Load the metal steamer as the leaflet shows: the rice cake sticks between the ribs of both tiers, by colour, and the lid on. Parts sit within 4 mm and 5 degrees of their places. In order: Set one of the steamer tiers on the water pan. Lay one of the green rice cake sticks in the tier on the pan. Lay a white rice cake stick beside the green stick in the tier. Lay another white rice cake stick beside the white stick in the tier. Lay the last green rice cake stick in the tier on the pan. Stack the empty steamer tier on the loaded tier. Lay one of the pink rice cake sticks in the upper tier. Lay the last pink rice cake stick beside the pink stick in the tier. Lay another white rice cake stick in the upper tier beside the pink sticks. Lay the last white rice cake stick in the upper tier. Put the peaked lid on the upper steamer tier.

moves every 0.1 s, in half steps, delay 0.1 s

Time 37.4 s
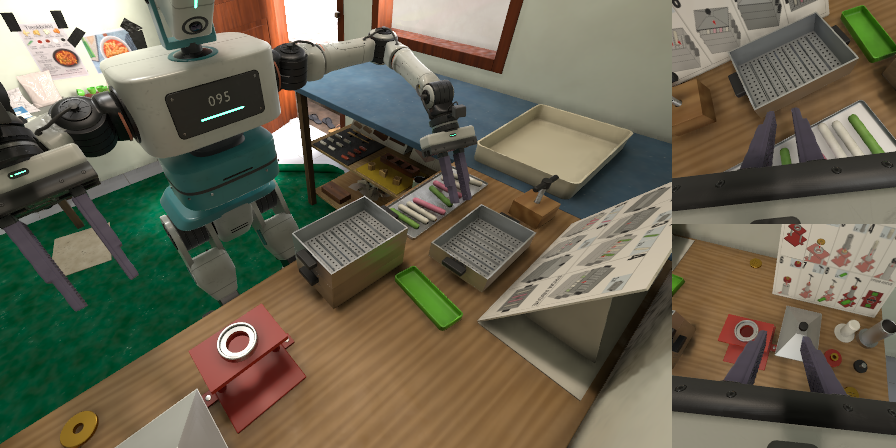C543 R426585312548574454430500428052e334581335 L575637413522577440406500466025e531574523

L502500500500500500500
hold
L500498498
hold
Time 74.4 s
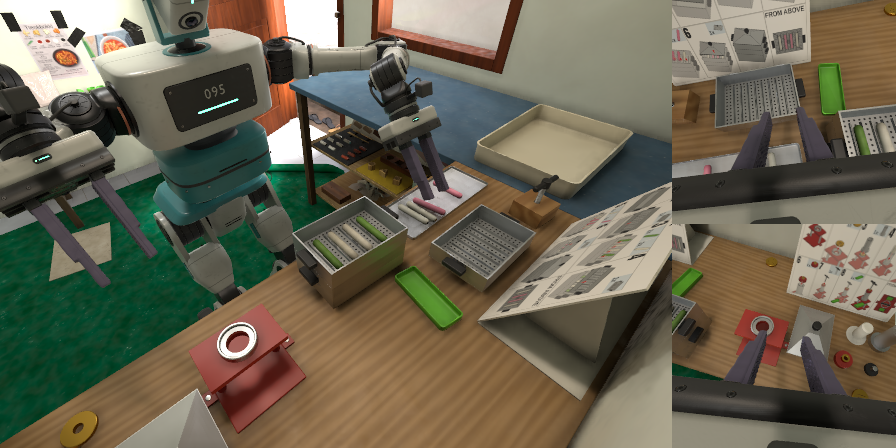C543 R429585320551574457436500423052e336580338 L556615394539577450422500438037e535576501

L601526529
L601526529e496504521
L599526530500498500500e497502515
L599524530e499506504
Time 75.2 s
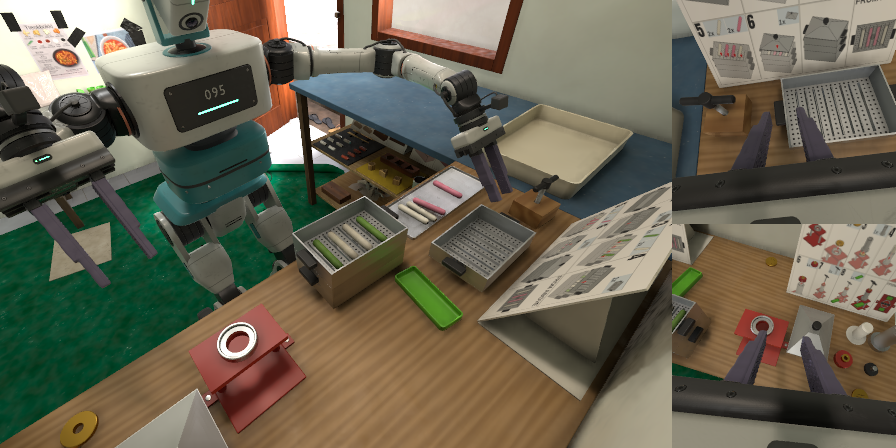C543 R429585320551574457436500423052e336581338 L596628405541577451423499436037e534579505

L502524502
hold
hold
hold
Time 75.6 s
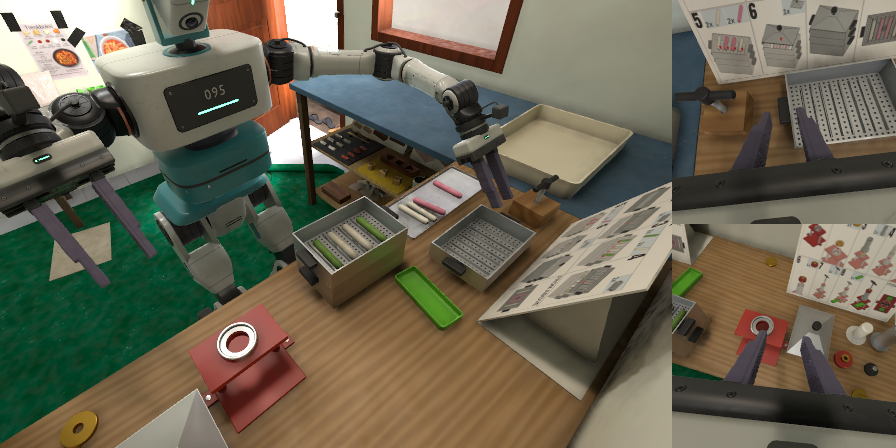C543 R429585320551574457436500423052e336581338 L596631405541577451424500435037e534580505

hold
hold
L500498498
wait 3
L513504485
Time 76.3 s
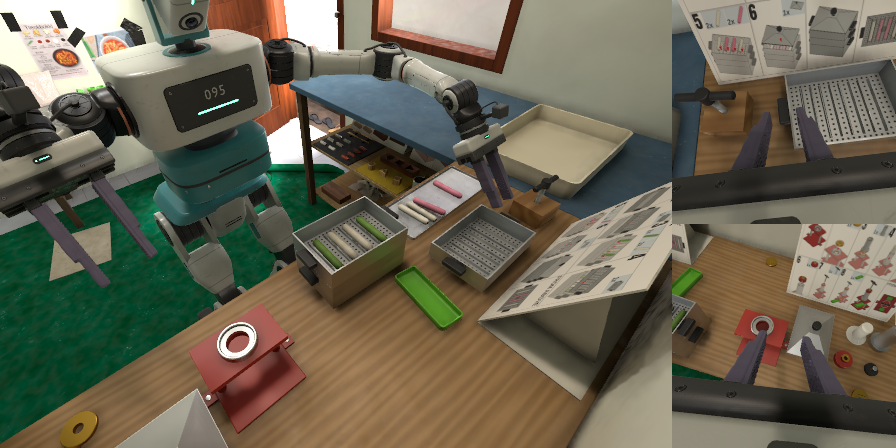C543 R429585320551574457436500423052e336581338 L596631405541577451424500435037e534580505

L525512471
L526524466
L521532473
L511538486
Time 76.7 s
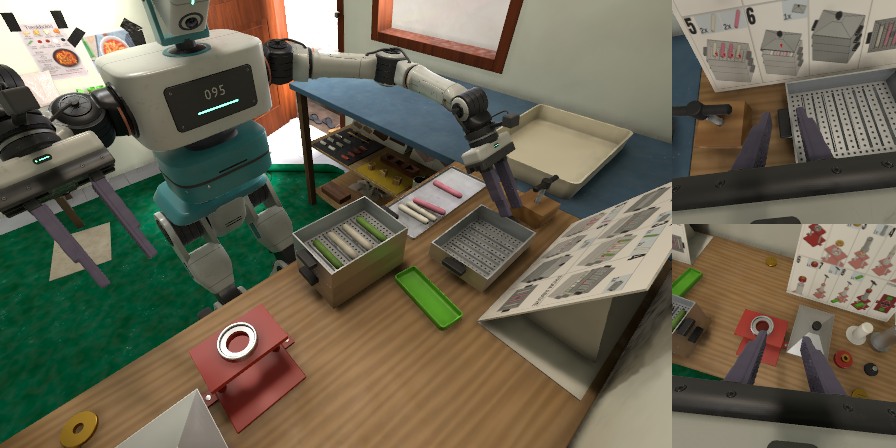C543 R429585320551574457436500423052e336581338 L601636399541577451424500435037e535583496

L503540495
L502538502
L500532502
L500518500
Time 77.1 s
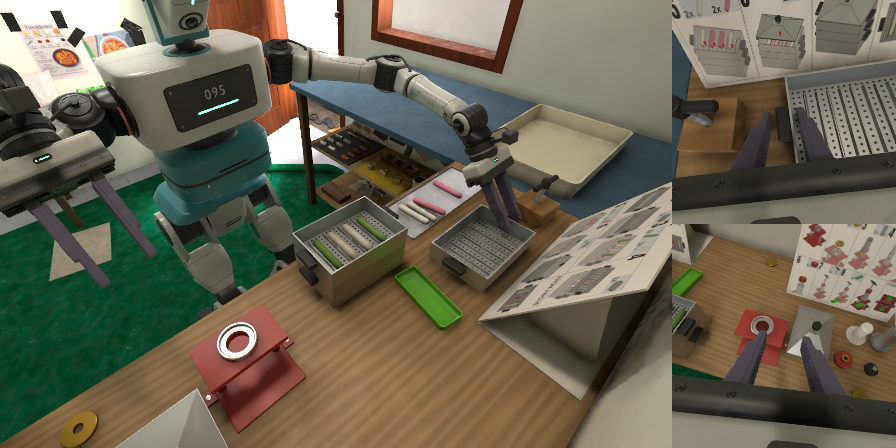C543 R429585320551574457436500423052e336581338 L602644398541577451424500435037e535586495

hold
hold
L498502500500500500462
hold
L500500500
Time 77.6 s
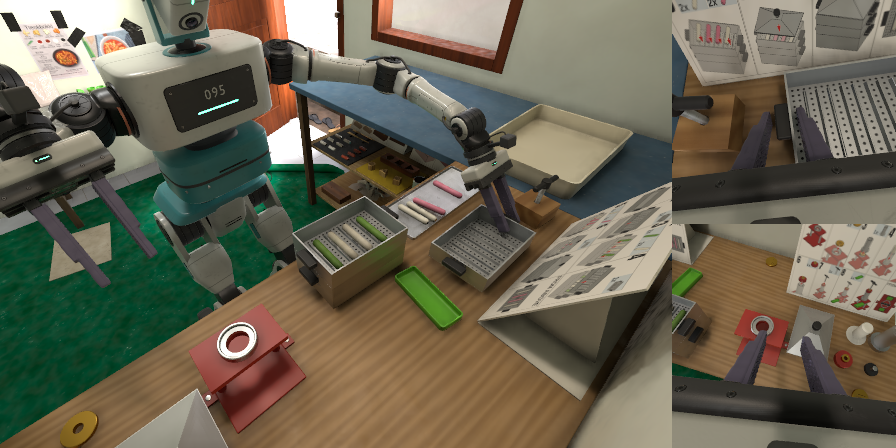C543 R429585320551574457436500423052e336581338 L602645398541576451424500435037e535586495

hold
hold
hold
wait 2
L500478500
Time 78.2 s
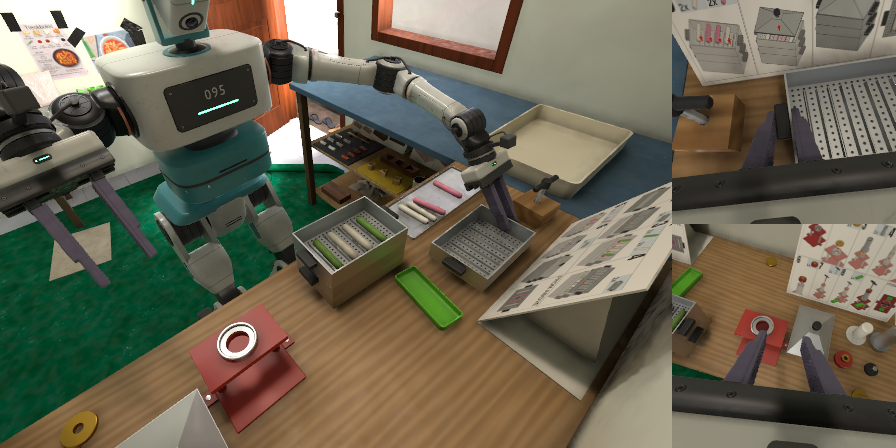C543 R429585320551574457436500423052e336581338 L602645398541576451424500435023e535586495

L500452500
L500422498
L500406500
L500398500
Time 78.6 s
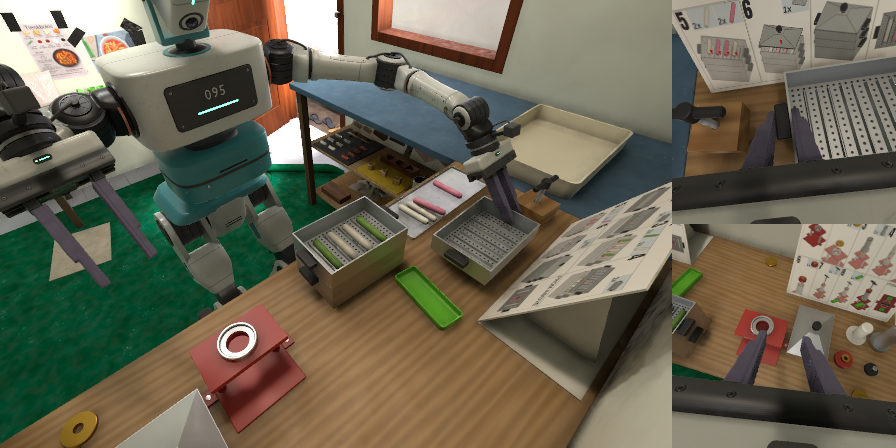C543 R429585320551574457436500423052e336581338 L602633398542577451424501436023e535581496

L496398499
L475408495e502464502
L450426493e500470512
L425458492500502500500e498482521
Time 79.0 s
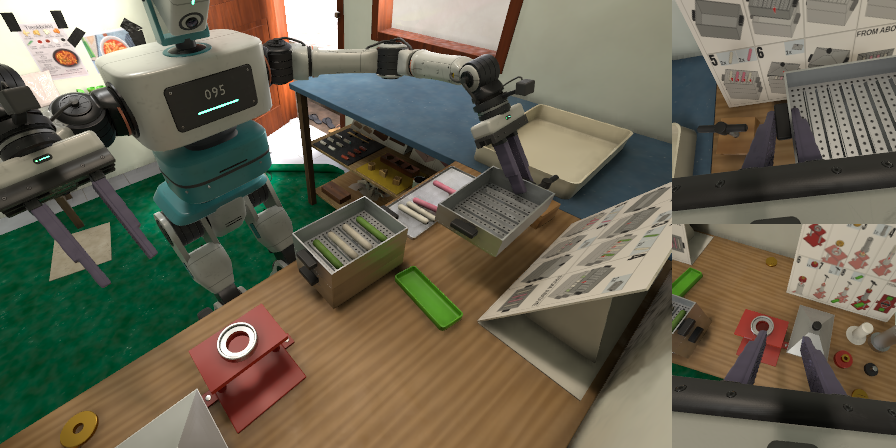C543 R429585320551574457436500423052e336581338 L598612398542577451424501435023e536574497

L406486488e498492523
L400498487498502502500
L398500487499504504500
L398500487
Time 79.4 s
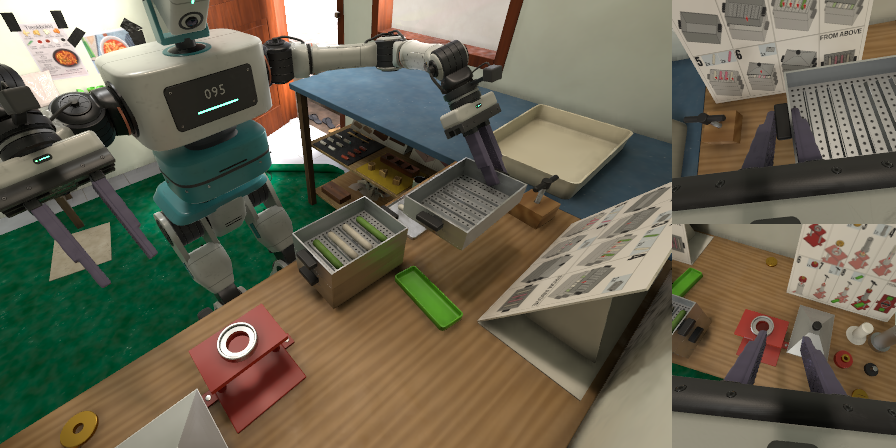C543 R429585320551574457436500423052e336581338 L578608395542576451423501436023e535573501

L398500487498502502500
L397500485498504502500
L398500487
L400500487
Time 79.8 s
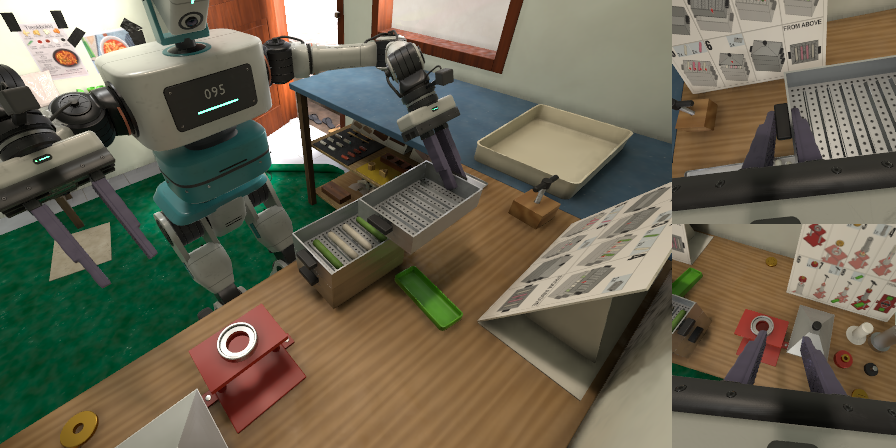C543 R429585320551574457436500423052e336581338 L555608393541576450422501438023e535573499

L400500487498504502500e501488473
Re500502500 L404500488e500490469
L413502490e501494461
L437510492e503502471
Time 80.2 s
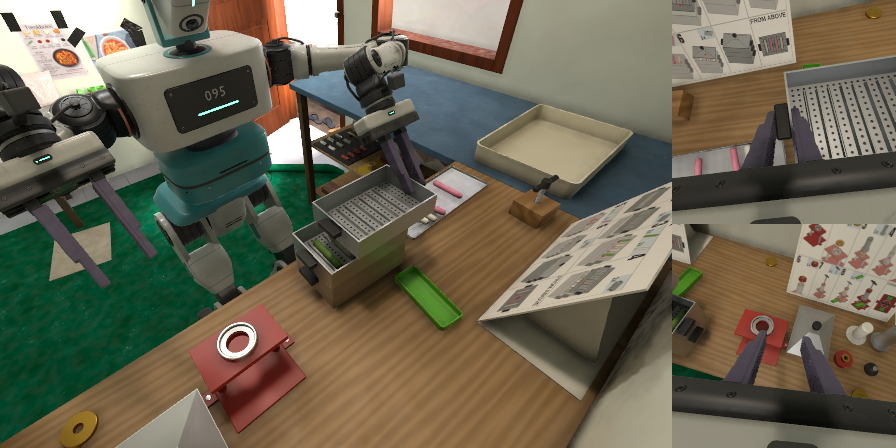C543 R429585320551574457436500423052e336581338 L534608390540576449421501439023e536571491

Re496498501 L464516495500502502500e503504485
L485510499e502506498
L496502501498502502500e498506502
Le501500504
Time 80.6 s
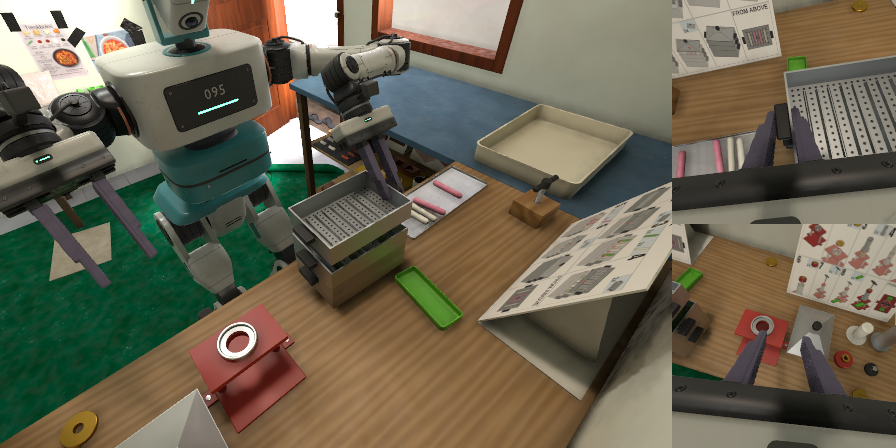C543 R429585320551574457436500423052e335580338 L527611389539577449420501440023e536572489

L500500500498500502500
hold
L498510500
L498522498
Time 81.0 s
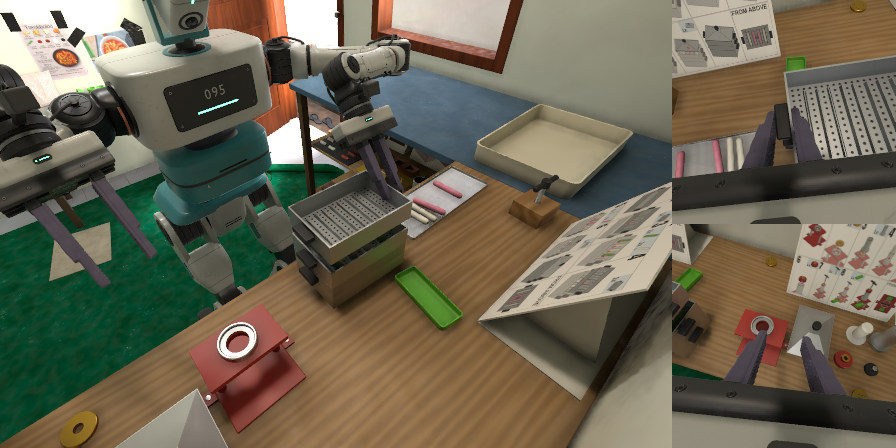C543 R429585320551574457436500423052e336580338 L527611389539577449420500440023e536572489

L498524498
L498518500
L498514500
L500512500
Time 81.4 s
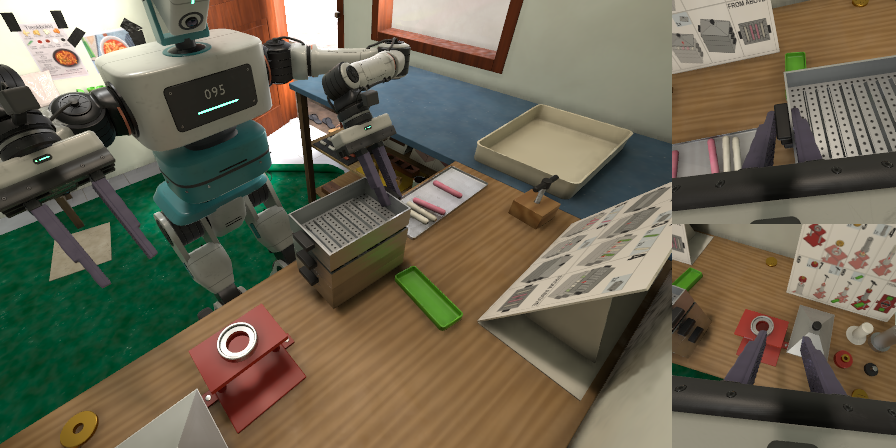C543 R429585320551574457436500423052e336580338 L527616389539577449420500440023e536575489

L500508500
hold
hold
hold
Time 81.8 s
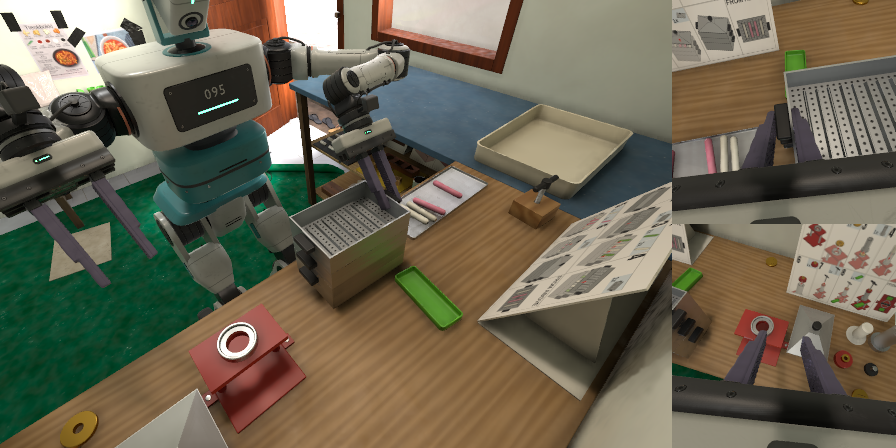C543 R429585320551574457436500423052e336580338 L527618389539576448420500440023e536575490

L500500500500500500515
hold
hold
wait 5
L500478500
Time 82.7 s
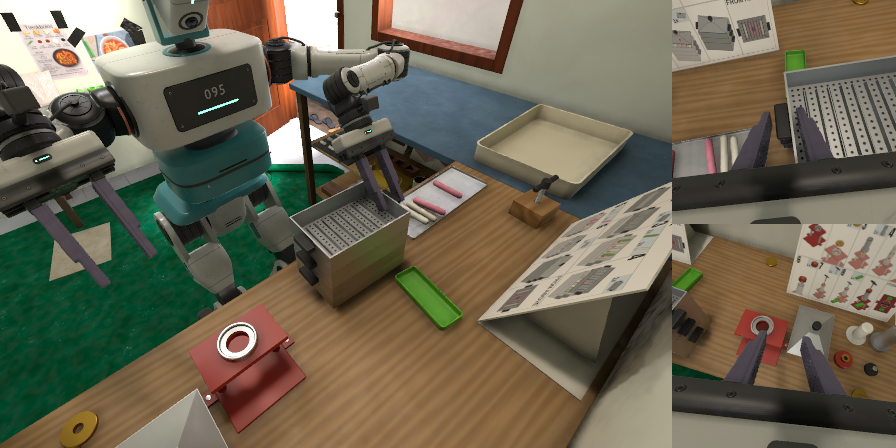C543 R429585320551574457436500423052e336580338 L527618389539576448420500440038e536575490

L500454502500498500487
L508434509
L520428521500498500500
L543458543500492500500e497476545
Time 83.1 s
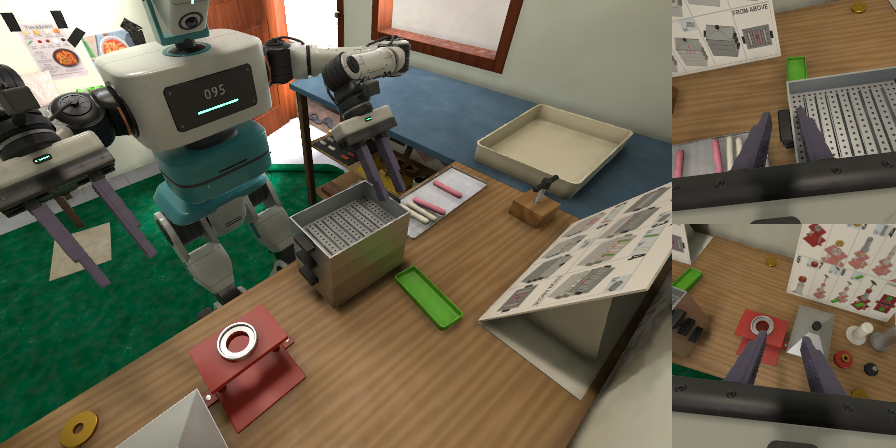C543 R429585320551574457436500423052e336580338 L528607390539576449421500439038e536570491

L562498559500488500500
L565532563500490500500
L560552560500490500500
L556562556502490500500
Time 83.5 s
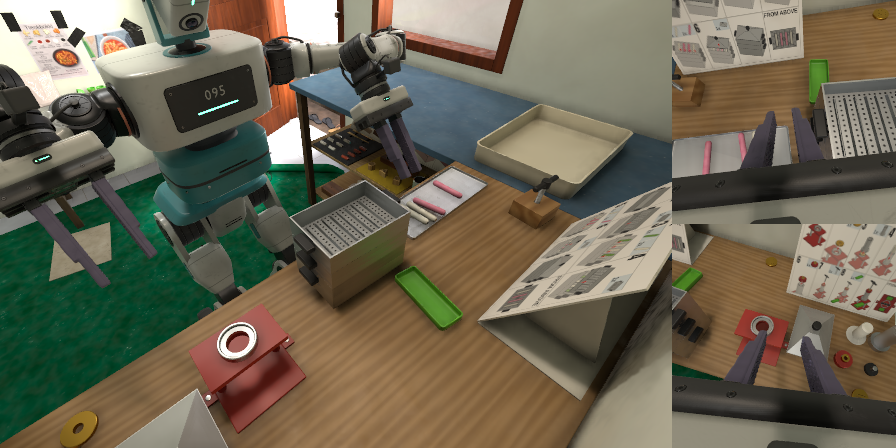C543 R429585320551574457436500423052e336581338 L541608403543576452425500434025e534572508

L553568555502490500500
L553570553500490500500
L551568553500490500500
L548566550500492500500
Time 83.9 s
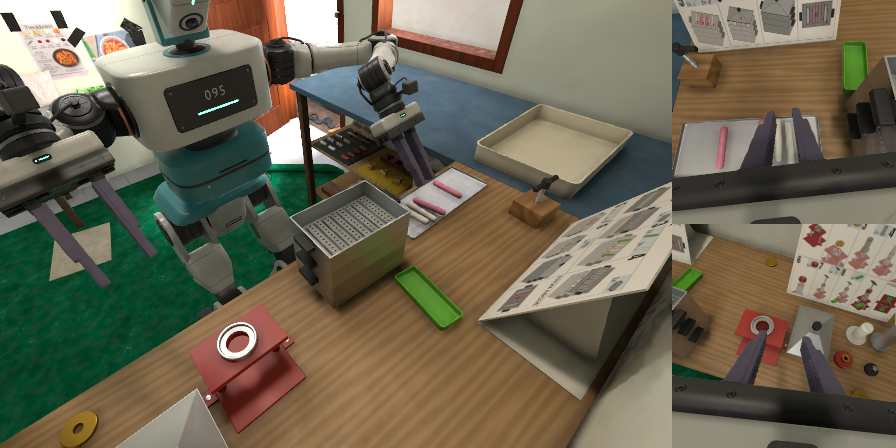C543 R429585320551574457436500423052e336581338 L553623415546577455431500428025e529577521

L541564541500492500500
L525554526
L510540510
L503520504
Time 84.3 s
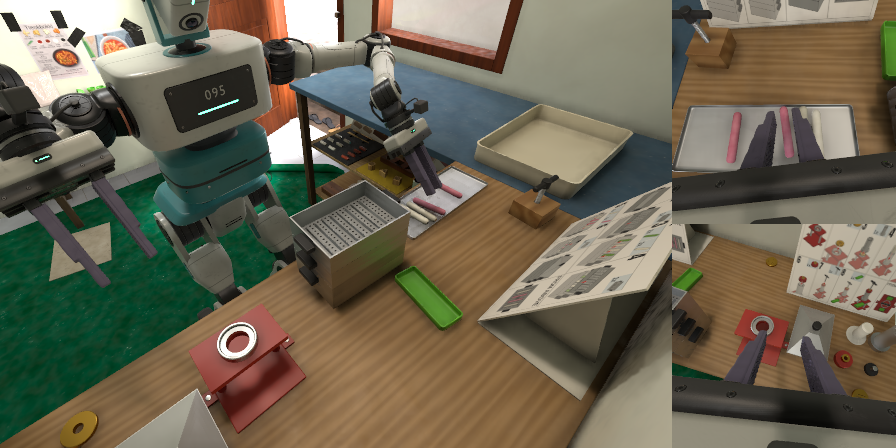C543 R429585320551574457436500423052e336581338 L560636422548577457434500425025e527579526

hold
hold
hold
L500516500502498500500
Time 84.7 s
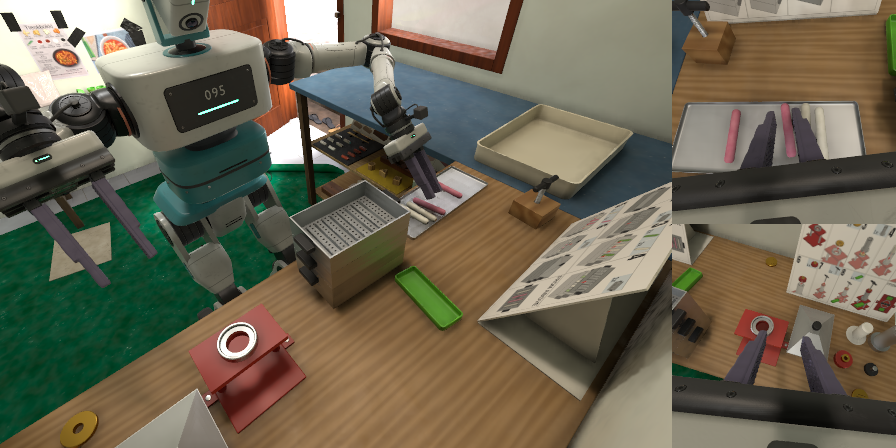C543 R429585320551574457436500423052e336581338 L560637423548577458434500425025e527579526

L498530500
L498534500500498502500e503502493
L500530500
L500528500
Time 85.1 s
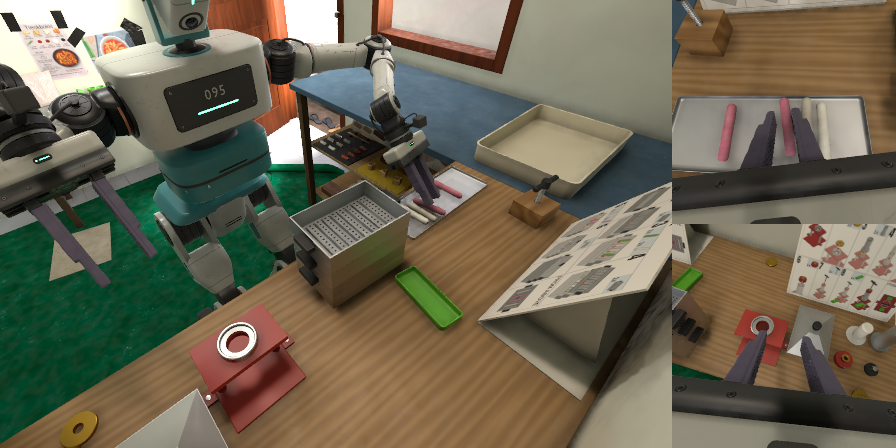C543 R429585320551574457436500423052e336581338 L560644423548577459435500424025e528580525

L498526500
L500514500
hold
hold
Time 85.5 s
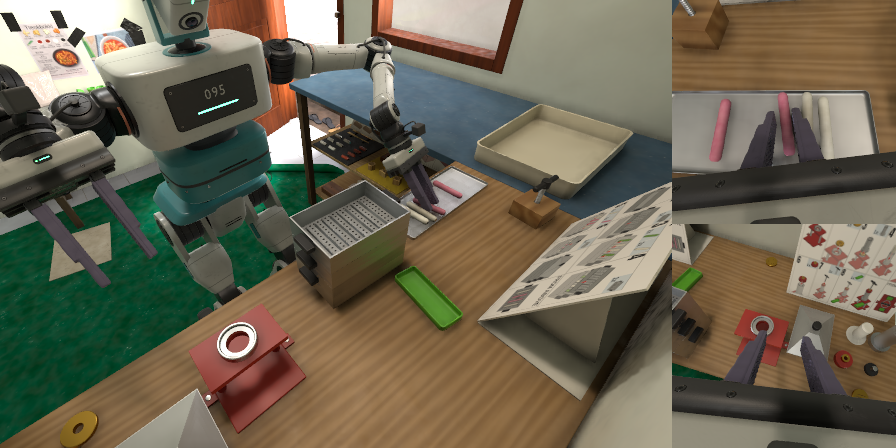C543 R429585320551574457436500423052e336581338 L560648423548577459435500424025e528581524

L500500500500500500493
hold
hold
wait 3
L500500500500500500497
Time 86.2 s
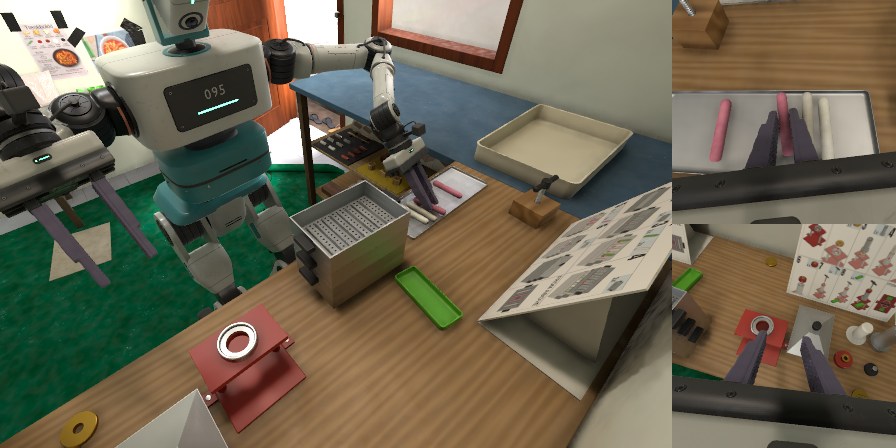C543 R429585320551574457436500423052e336581338 L560648423548577459435500424018e528581524

L500498500500500500496
hold
L500500500
hold
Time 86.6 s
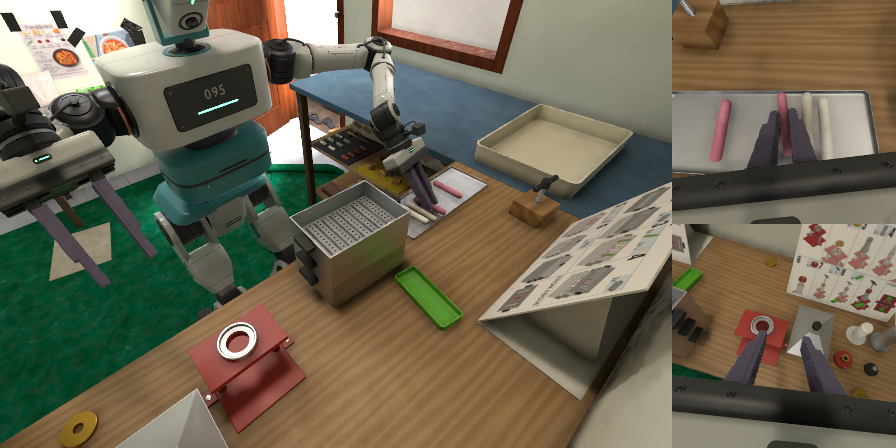C543 R429585320551574457436500423052e336581338 L560648423548577459435500424015e528581524

hold
hold
L500474500
L497448496
L485426487
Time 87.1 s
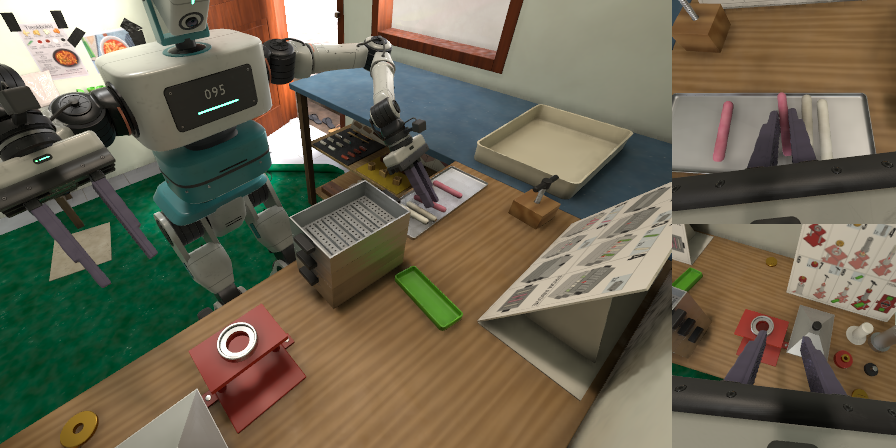C543 R429585320551574457436500423052e336581338 L560642422548577459435500424014e527580525

L468416472500504500500
L454414460500506500500
L446418453500506500500e522478447
L445422449500506500500e523476439
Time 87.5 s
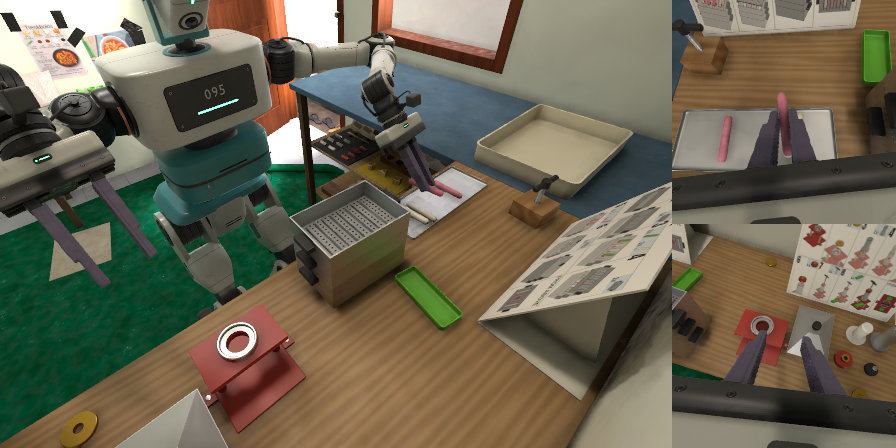C543 R429585320551574457436500423052e336581338 L550623414547577457432500426014e531576518

L445422447500506500500
L443424448500506500500
L441428446500506500500
L433446440500506500500
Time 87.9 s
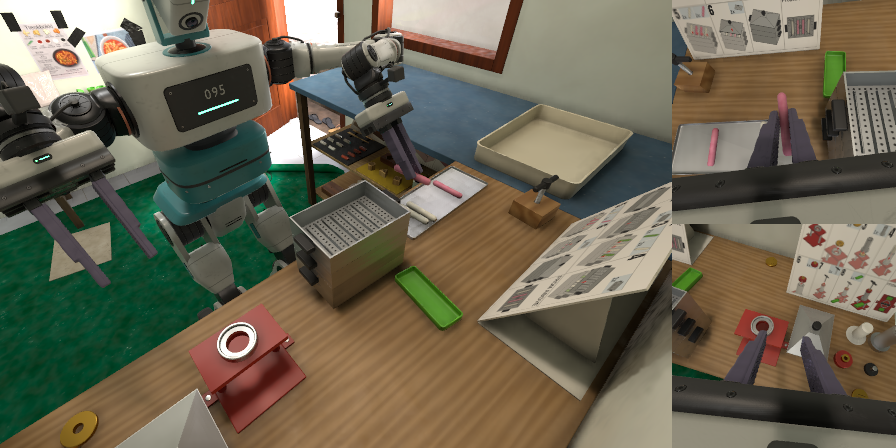C543 R429585320551574457436500423052e336581338 L538606403545577455429500430014e535571501

L426466433500508500500
L421484430500510500500e498476403
L419494428500510500500
L417500426498510500500
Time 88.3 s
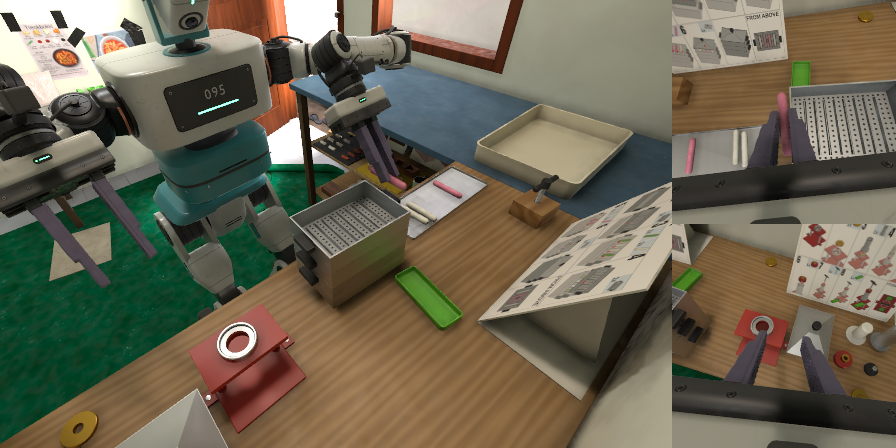C543 R429585320551574457436500423052e336581338 L520602388542577452424500434014e535566479

L419502426498508500500
L422506432500508500500
L429512438500508500500
L456526462498506500500
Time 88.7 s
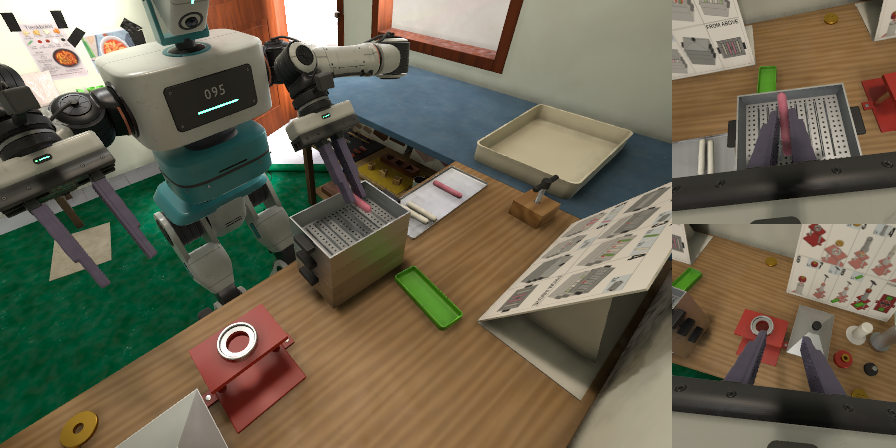C543 R429585320551574457436500424052e336581338 L503603372539577450421501439014e529565458

L483534485
L498524498
L498508500
hold
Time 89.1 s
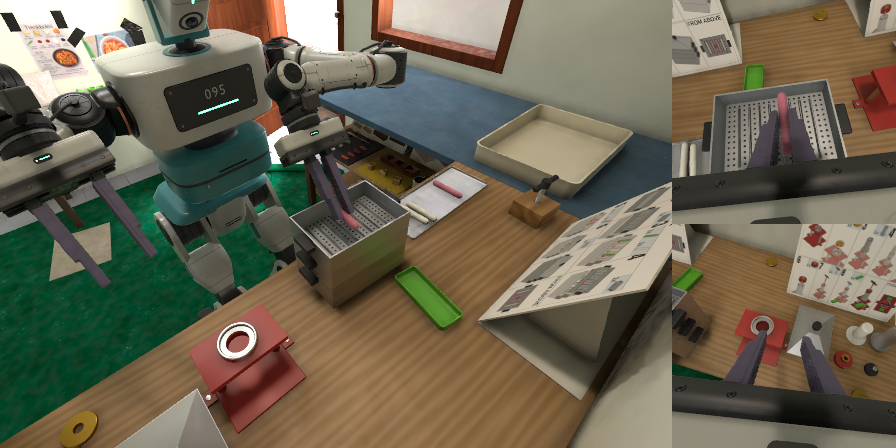C543 R429585320551574457436500423052e336581338 L501608370538577449420500440014e528568457

hold
L500514500
L500528500
L500534500
